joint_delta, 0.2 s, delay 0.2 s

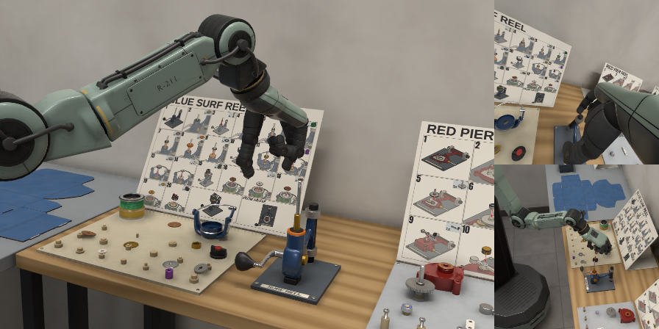R joints -17 21 96 7 -78 0, 669 234 194, 0 11 -99, 94 34 4, 44, tips 19 12 145, 20 99 147, 8 52 89, -13 48 80. Torso joints 730. Base. Camera 360 -660 440, 28 93 -25, 96 -28 5

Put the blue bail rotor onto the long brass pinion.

R409476493350532743524t504484503i500517503m500500500r500500499 B500500500
